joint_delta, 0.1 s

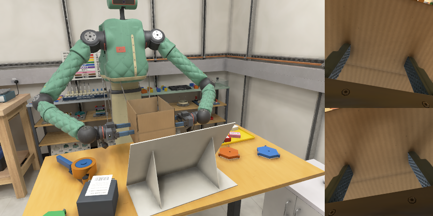R joints 31 40 -50 88 143 -56 82, 743 -105 158, -1 100 0, -100 -1 0, 91. L joints 31 41 -51 89 144 -54 82, 742 106 160, 1 -100 -1, 100 1 0, 88. Torso joints 828. Base. Camera 1733 -239 570, -91 29 -30, 31 95 -3

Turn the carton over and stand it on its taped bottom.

R508500478494465519513499 L510498477489469506510499 B500500500
